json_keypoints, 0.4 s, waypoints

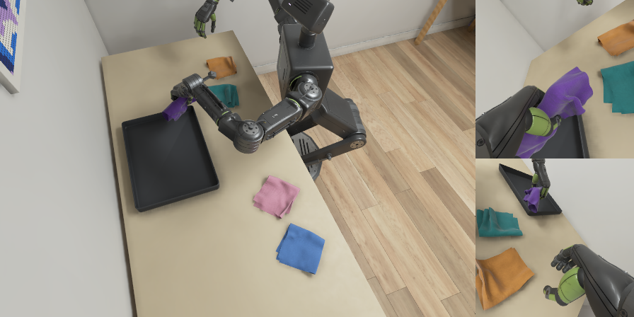R 430 -291 949, -1 1 -100, 71 71 0, 41, tips 15 19 124, 21 75 125, 4 75 125, -12 76 122, -28 78 109. L 519 109 890, 1 -1 -100, -62 79 -1, 0, tips 17 -44 122, 21 -59 125, 4 -57 124, -13 -55 122, -28 -58 109. Base. Camera 335 984 1835, -2 -52 -85, -100 4 0
{"right": {"points": [430.9, -292.3, 1068.9, 408.5, -312.8, 948.8, 451.9, -269.6, 949.0], "thumb": [15.2, 18.9, 124.0], "index": [21.3, 75.0, 125.3], "middle": [4.1, 75.2, 125.1], "ring": [-12.4, 75.7, 121.6], "little": [-27.6, 77.6, 109.4]}, "left": {"points": [518.5, 110.4, 1009.7, 513.3, 116.8, 889.6, 525.6, 101.0, 889.9], "thumb": [16.5, -44.0, 122.1], "index": [20.6, -58.8, 124.8], "middle": [3.8, -57.5, 124.3], "ring": [-12.7, -54.7, 122.1], "little": [-27.7, -57.9, 109.1]}, "base": [0.0, 0.0, 0.000]}

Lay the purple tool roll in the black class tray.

{"right": {"points": [430.8, -292.0, 1068.9, 408.4, -312.6, 948.9, 451.9, -269.2, 949.0], "thumb": [15.3, 18.7, 124.0], "index": [21.2, 74.6, 125.3], "middle": [4.1, 75.3, 125.1], "ring": [-12.3, 75.5, 121.6], "little": [-27.6, 77.5, 109.4]}, "left": {"points": [604.7, 184.1, 984.6, 606.6, 179.4, 864.3, 612.3, 160.3, 866.8], "thumb": [16.5, -53.1, 118.6], "index": [20.8, -51.2, 122.8], "middle": [4.0, -56.7, 123.3], "ring": [-12.7, -54.3, 122.0], "little": [-27.2, -56.7, 108.8]}}
